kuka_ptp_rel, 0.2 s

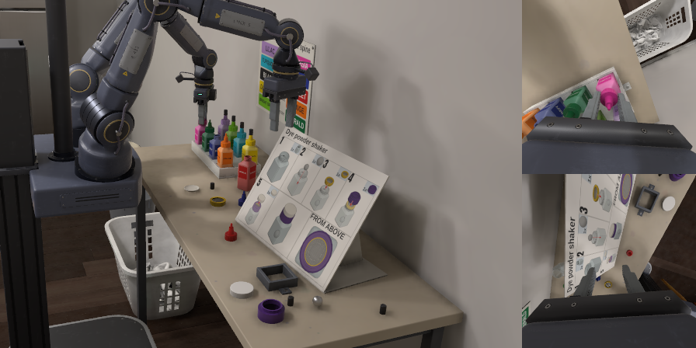R joints -14 21 -40 77 -5 78 43, 461 -402 1152, 0 0 -100, -91 -40 0, 49. L joints -20 41 -43 95 10 47 128, 485 301 962, -1 1 -100, 51 86 0, 31. Torso joints 583. Base. Camera -195 -1739 1582, 39 85 -36, 92 -39 6

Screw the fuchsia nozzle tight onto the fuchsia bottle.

R: PTP_REL {A1 0.02, A2 0.06, A3 0.01, A4 -0.07, A5 0.03, A6 0.03, A7 0.01}
L: PTP_REL {A1 2.77, A2 -1.29, A3 4.20, A4 0.05, A5 -3.84, A6 -0.62, A7 -13.01}
L: GRIP(0.3)
